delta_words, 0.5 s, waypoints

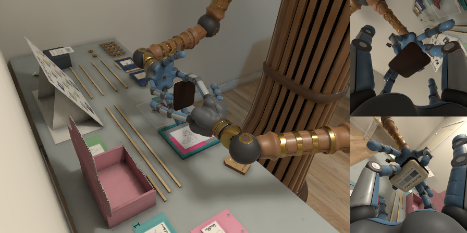R 36 508 774, 53 0 -85, -85 0 -53, 65, tips 0 -43 178, 133 0 168, 1 42 178, -133 0 168. L 51 508 755, -52 0 86, 0 100 0, 99, tips 0 59 178, 116 0 177, 0 -60 178, -116 0 177. Base. Camera 744, 2 62 78, 100 -3 0

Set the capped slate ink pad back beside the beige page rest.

R right 6 near 8 close 15t500508498i485500508m500489497r511500506 L away 1 tipaway 0 close 15t500475493m500536489r500500500 B500500500
